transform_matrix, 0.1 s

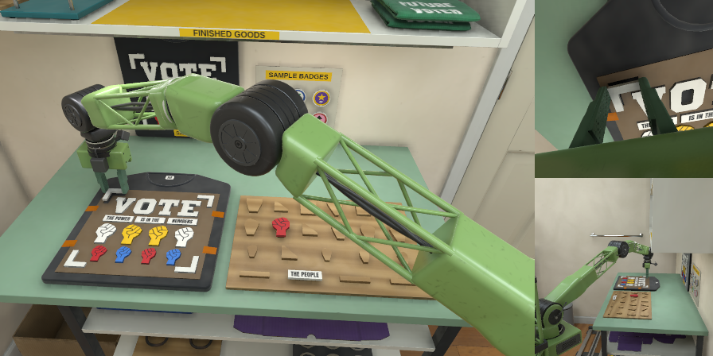R 1152 126 31, 0 0 -100, -82 -58 0, 43. Base. Camera 386 471 648, 48 -64 -61, -79 -61 2
matrix: 0.579 -0.815 -0.002 1.152 -0.815 -0.579 0.001 0.126 -0.002 0.001 -1.000 0.031; gripper: 0.043
base: 0.000 0.000 0.000

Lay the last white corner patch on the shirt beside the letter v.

matrix: 0.579 -0.815 -0.002 1.152 -0.815 -0.579 0.001 0.125 -0.002 0.001 -1.000 0.026; gripper: 0.042
